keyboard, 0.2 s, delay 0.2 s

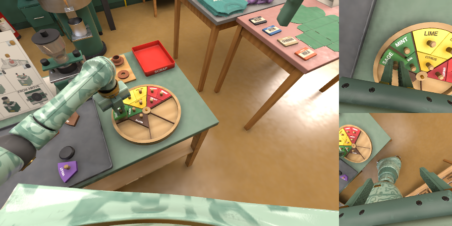R 220 112 224, 0 100 0, 100 0 -7, 110. L -196 529 340, 2 100 0, 77 -1 64, 13. Base. Camera 1397, 0 85 53, 100 0 0

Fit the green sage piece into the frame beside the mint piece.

L> d1 f1 x13
